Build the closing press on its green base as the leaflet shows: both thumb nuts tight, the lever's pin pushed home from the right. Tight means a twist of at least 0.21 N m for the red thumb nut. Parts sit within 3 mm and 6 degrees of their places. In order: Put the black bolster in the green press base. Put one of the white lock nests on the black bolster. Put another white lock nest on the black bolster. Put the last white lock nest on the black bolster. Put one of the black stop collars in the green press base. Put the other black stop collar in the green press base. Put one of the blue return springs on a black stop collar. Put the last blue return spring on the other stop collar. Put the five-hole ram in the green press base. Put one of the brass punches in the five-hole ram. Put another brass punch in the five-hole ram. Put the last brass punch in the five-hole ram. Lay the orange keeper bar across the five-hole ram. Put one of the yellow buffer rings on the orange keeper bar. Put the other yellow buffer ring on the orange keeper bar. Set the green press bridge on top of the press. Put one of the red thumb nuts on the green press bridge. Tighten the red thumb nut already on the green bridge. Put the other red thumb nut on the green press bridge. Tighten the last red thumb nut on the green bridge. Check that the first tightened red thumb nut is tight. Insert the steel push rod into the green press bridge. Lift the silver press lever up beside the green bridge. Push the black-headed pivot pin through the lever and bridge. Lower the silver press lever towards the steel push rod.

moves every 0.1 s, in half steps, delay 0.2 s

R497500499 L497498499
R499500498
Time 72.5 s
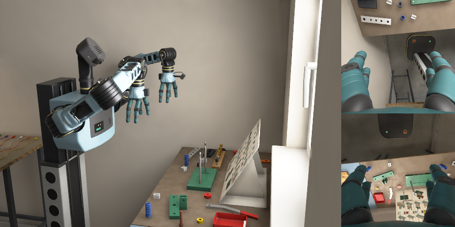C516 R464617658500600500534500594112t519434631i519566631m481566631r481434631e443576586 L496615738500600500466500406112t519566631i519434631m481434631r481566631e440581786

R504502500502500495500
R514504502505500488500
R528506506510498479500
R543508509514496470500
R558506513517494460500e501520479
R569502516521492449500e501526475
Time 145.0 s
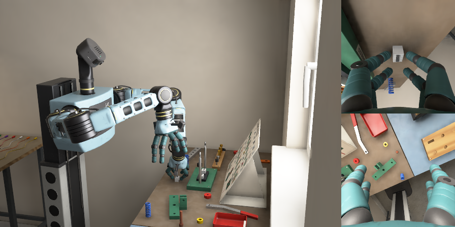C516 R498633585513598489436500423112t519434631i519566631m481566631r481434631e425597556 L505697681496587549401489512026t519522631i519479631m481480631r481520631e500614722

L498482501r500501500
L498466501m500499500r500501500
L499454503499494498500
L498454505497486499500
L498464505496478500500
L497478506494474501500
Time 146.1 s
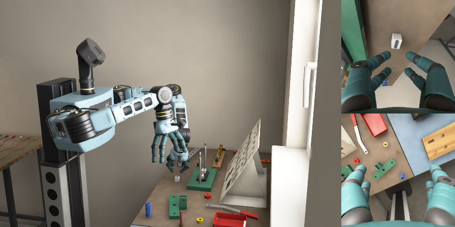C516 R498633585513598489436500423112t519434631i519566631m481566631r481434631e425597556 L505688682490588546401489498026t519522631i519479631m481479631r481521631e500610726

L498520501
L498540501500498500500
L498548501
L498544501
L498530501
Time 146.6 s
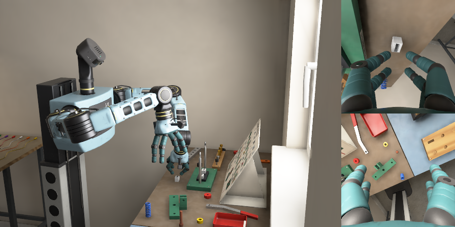C516 R498633585513598489436500423112t519434631i519566631m481566631r481434631e425597556 L505692681489588546401489497026t519522631i519479631m481479631r481521631e500611726

L498516501497500499500
hold
hold
hold
Lt500496500i500505500m500505500r500495500
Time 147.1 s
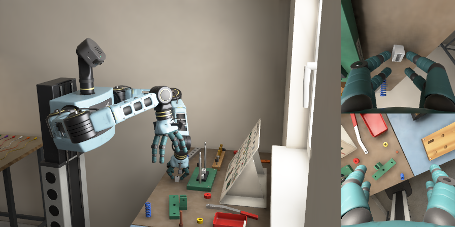C516 R498633585513598489436500423112t519434631i519566631m481566631r481434631e425597556 L505697681489589545401489497026t519522631i519479631m481479631r481521631e500614725

hold
Lt500496500i500505500m500505500r500495500
Lt500496500i500506500m500505500r500495500
Lt500496500m500505500r500496500
Lt500501500i500502499m500501499r500499499
Lt500495498i500510496m500508497r500492497
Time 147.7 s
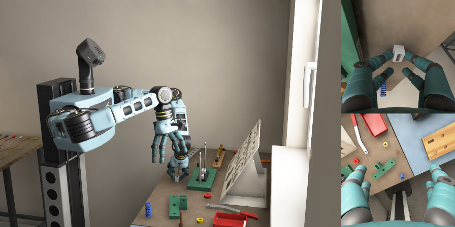C516 R498633585513598489436500423112t519434631i519566631m481566631r481434631e425597556 L505697681489589545401489497017t519517631i519484631m481484631r481516631e500614725

Lt500490496i500518492m500515493r500484493
L498494501t500485494i500522489m500520490r500480490
L501474502m500515492r500485492
L508450503500502500500t500486494i500522489m500513493r500487493
L531426509498506501500
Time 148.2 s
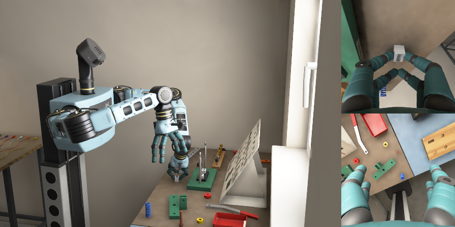C516 R498633585513598489436500423112t519434631i519566631m481566631r481434631e425597556 L505696681489589545401489497013t519516630i519487631m481494627r481505627e500614725

L558410513496508500500
L583402513494510501500
L602406510492512502500
L617434500495510503500
L622470489496508502500
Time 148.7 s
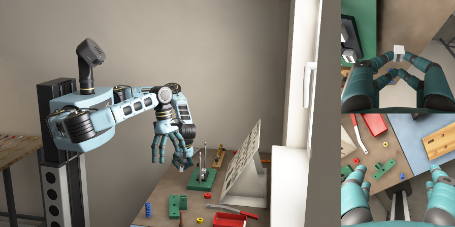C516 R498633585513598489436500423112t519434631i519566631m481566631r481434631e425597556 L513683683490590543401489501012t519515630i519487631m481494627r481505627e500608729

L598524485496508500500
L563564488496508500500
L531576495496508497500
L511566499496508497500
L500544500
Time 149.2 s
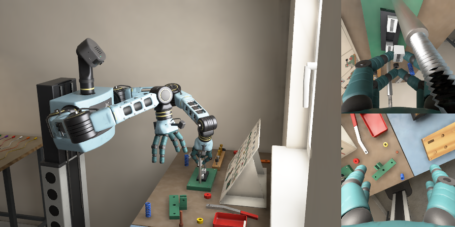C516 R498634585513598489436500423112t519434631i519566631m481566631r481434631e425597556 L534679681490591540401486507012t519515630i519486631m481494627r481505627e500609722

hold
hold
L498502501
hold
hold
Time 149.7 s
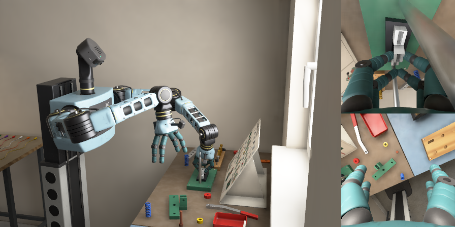C516 R498633585513598489436500423112t519434631i519566631m481566631r481434631e425597556 L536688681492592539401487511012t519515630i519486631m481494627r481505627e500613720

L499500503498502501500
L502504504494504505500
L504506503
L501508502496502505500
L501508502
L501506502
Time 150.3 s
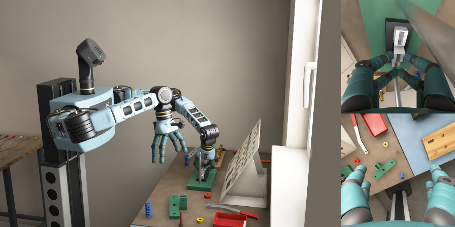C516 R498633585513598489436500423112t519434631i519566631m481566631r481434631e425597556 L536689681491592537402485513012t519515630i519486631m481494627r481505627e500614721

L502504504
L502502504502500499500
L499504503505502497500
L498506501508502494500
L497506499
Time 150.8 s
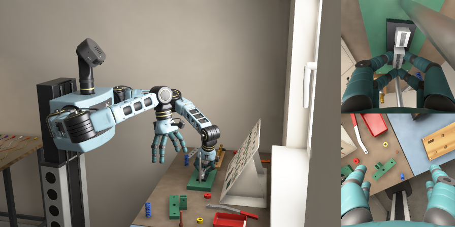C516 R498633585513598489436500423112t519434631i519566631m481566631r481434631e425597556 L537690681491592537402485513012t519515630i519487631m481494627r481505627e500615720

L497504499504500495500
L498504501
hold
hold
L498500501
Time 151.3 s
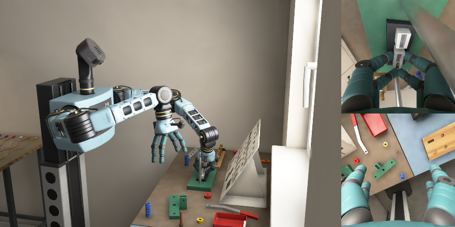C516 R498633585513598489436500423112t519434631i519566631m481566631r481434631e425597556 L537690681494591541402487513012t519515630i519487630m481494627r481505627e499615719

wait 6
Lm500512493r500488493
Lt500490497i500516494m500508496r500492496
Lt500497499i500505498m500501499r500499499
Lt500501500i500499500m500497500r500503500
Lt500503500i500496500m500494500r500506500
Lt500505500i500493500m500492501r500508501
Lt500509500i500488500m500486502r500515502
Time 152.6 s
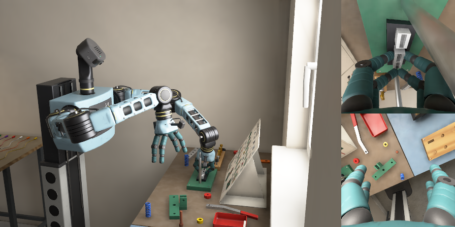C516 R498633585513598489436500423112t519434631i519566631m481566631r481434631e425597556 L537690681493591541402487513014t519517630i519486631m481493628r481507627e499615719

Lt500509501i500486501m500487503r500514503
Lt500504500i500486501m500489502
L499494503t500500501m500493502r500507502
L496472502t500498500i500499500
L493444504496496500500i500503501
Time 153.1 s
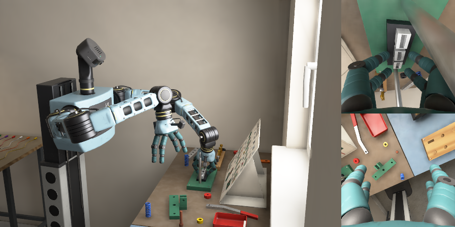C516 R498633585513598489436500423112t519434631i519566631m481566631r481434631e425597556 L537691681493591541402487513036t519527631i519475631m481478630r481522630e499615719

L477410507483484498500i500504500r500501500
L459384512469472496500
L441366517455460492500
L428360522446450487500
L418372524440444484500
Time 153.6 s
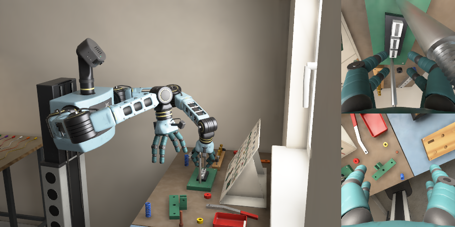C516 R498634585513599489436500423112t519434631i519566631m481566631r481434631e425597556 L534679681492594533401490507034t519525631i519474631m481475631r481525631e500608727

L415392523441442481500
L426420518448450482500
L441446512460462484500
L463470508478476491500
hold
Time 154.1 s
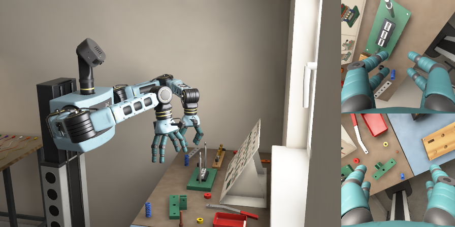C516 R498633585513598489436500423112t519434631i519566631m481566631r481434631e425597556 L519654685503600490404500472034t519525631i519475631m481475631r481526631e488601763

hold
hold
hold
hold
B504498495
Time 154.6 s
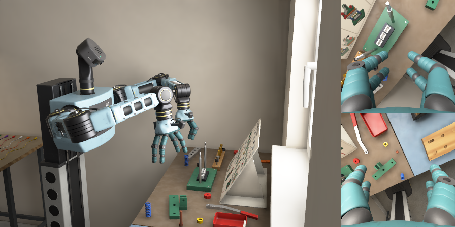C516 R498634585513598489436500423112t519434631i519566631m481566631r481434631e425597556 L516652685506598484407500464034t519525631i519475631m481475631r481526631e486602766

B513491481
L500500496 B525482463
B535475449
B541471441
L499500494500500500500 B542470440
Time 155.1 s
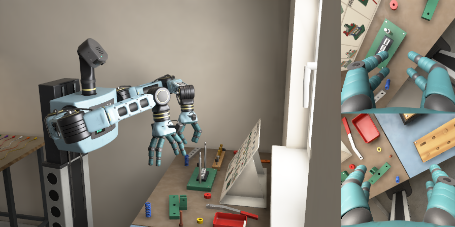C516 R495633571512598487430499429112t519434631i519566631m481566631r481434631e422597549 L521651669505598483404500472034t519525631i519475631m481475631r481526631e495602754

B538473445
B530479457
B518487473
hold
hold
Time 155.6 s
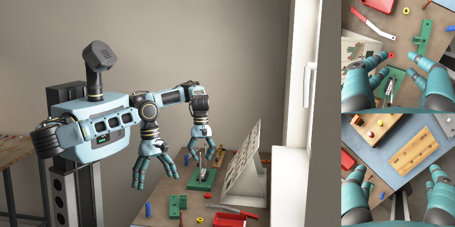C516 R485634529510599486417500444112t519434631i519566631m481566631r481434631e406597523 L530652620501599483400500492034t519525631i519475631m481475631r481526631e524602708

hold
hold
hold
hold
hold
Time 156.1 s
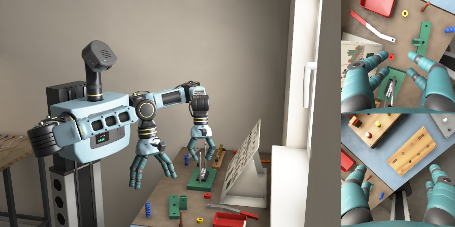C516 R485633530509598485417500444112t519434631i519566631m481566631r481434631e407597523 L530652621501598482400500492034t519525631i519475631m481475631r481526631e524602707

hold
hold
hold
hold
hold
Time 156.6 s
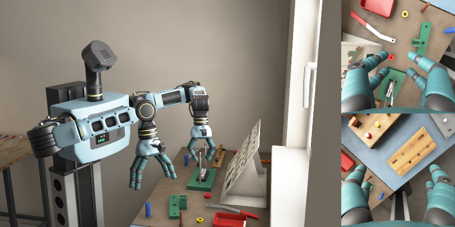C516 R485633530510598485417500444112t519434631i519566631m481566631r481434631e407597523 L530651621501598482400500492034t519525631i519475631m481475631r481526631e524602707

hold
L504498521500476500500
L510496542503448501500
L517496568503416501500
L522494586505390502500
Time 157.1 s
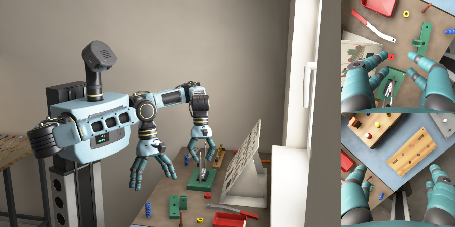C516 R485633530509598485417500444112t519434631i519566631m481566631r481434631e407597523 L530652622502598483401500486034t519525631i519475631m481475631r481526631e524602708

L525494600505374502500
L527492605504364503500
L529492609505360504500
L530492611505358504500
L530492611503356505500
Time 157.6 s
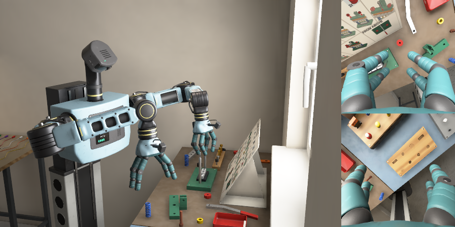C516 R485633530509598486417500444112t519434631i519566631m481566631r481434631e407597523 L535651641511599490441499419034t519525631i519475631m481475631r481526631e518604720

L530492611503356505500
L531492612501356506500
L531492612501356506500
L531492612500356504500
L531492612500356504500
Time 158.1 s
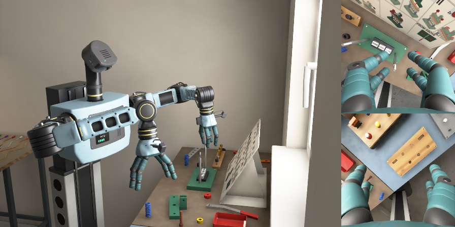C516 R485633530509598486417500444112t519434631i519566631m481566631r481434631e407597523 L543649665509600503546499411034t519525631i519475631m481475631r481526631e508609733

L531492612497358504500e460518532
Re502504499 L531492612497358504500e463522528
L531492612496358502500
L531492612496356502500
L529494613497356499500
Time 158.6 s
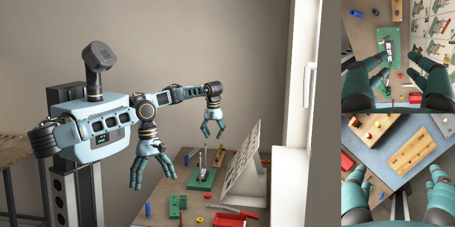C516 R485633530510598486417500444112t519434631i519566631m481566631r481434631e407597523 L549648688501600505600500490034t519525631i519475631m481475631r481526631e499613740

L529492613497356499500
L529492613498358496500e473516514
L529492613498358496500e477512512
L529494613500358496500e477504512
L528494611500356496500e483488511
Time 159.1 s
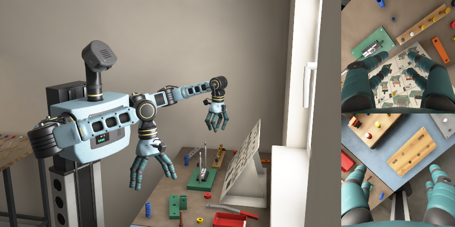C516 R485633530509598485417500444112t519434631i519566631m481566631r481434631e407597523 L555647708498600501569501572034t519525631i519475631m481475631r481526631e493616743

L529492613502356495500e486490507
L530490611501356493500
L531492612503356494500
L531498612503358494500
L531514617506358495500
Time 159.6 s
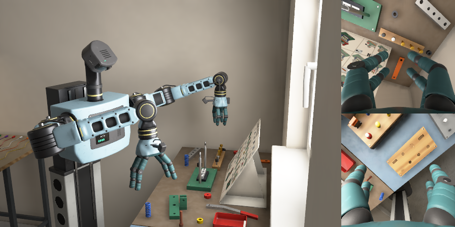C516 R485633530509598485417500444112t519434631i519566631m481566631r481434631e407597523 L562645731500600499476501597034t519525631i519475631m481475631r481526631e490615745

L531536617506364495500
L529574609507386496500e517500489
L525608595505416497500e517506489
L518636574505450497500e518510491
L512650559
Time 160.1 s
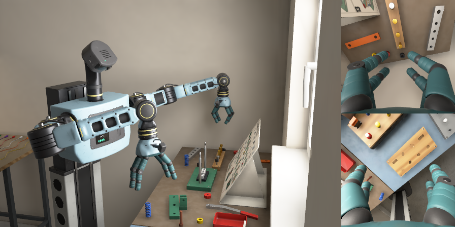C516 R485633530510598485417500444112t519434631i519566631m481566631r481434631e407597523 L568653754501600503409500541034t519525631i519475631m481475631r481526631e493614744

L509652547
L506642542
L504616534
L503584528
L503548519
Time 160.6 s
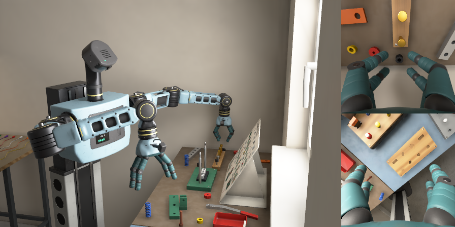C516 R485633530510598485417500444112t519434631i519566631m481566631r481434631e407597523 L571683764500600504403499526034t519525631i519475631m481475631r481526631e497615741

hold
hold
hold
hold
L497498499
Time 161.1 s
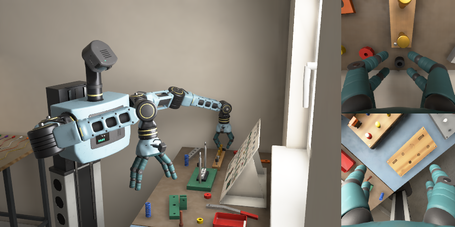C516 R485633530509598485417500444112t519434631i519566631m481566631r481434631e407597523 L572692767501600505403500526034t519525631i519475631m481475631r481526631e502615737

hold
hold
L495496496
hold
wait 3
L497500499
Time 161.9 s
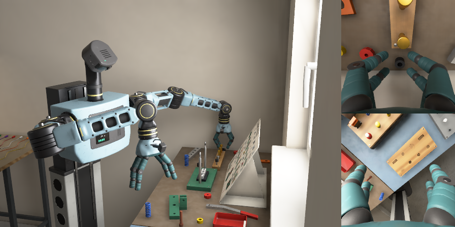C516 R485633530509598485417500444112t519434631i519566631m481566631r481434631e407597523 L571692767501600505403500526034t519525631i519475631m481475631r481526631e502615738

L496504500
L496508500
L494512501
L494512501
L494512501
L496512500
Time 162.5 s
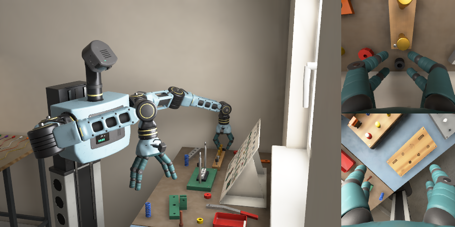C516 R485633530509598485417500444112t519434631i519566631m481566631r481434631e407597523 L571693767501600505403500526034t519525631i519475631m481475631r481526631e502615737

L494512501
L494512501
L494512501
L496512500
L497512499
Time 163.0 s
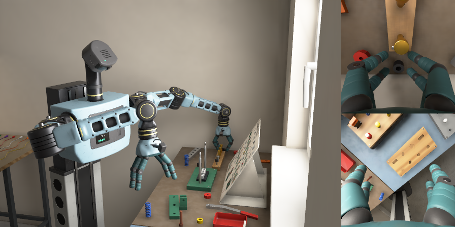C516 R485633530509598485417500444112t519434631i519566631m481566631r481434631e407597523 L571696767501600505403500526034t519525631i519475631m481475631r481526631e503616737

L497512499
L497512499
L496510500
hold
hold
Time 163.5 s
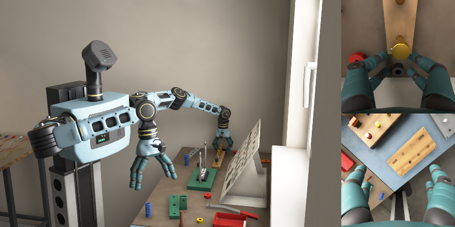C516 R485633530509598485417500444112t519434631i519566631m481566631r481434631e407597523 L570699768501600505403500526034t519525631i519475631m481475631r481526631e504616736

hold
hold
Lt500495500i500504500m500505500r500492500
Lr500490500
Li500504500m500505500r500496500
Lt500495500i500504500m500505500r500495500
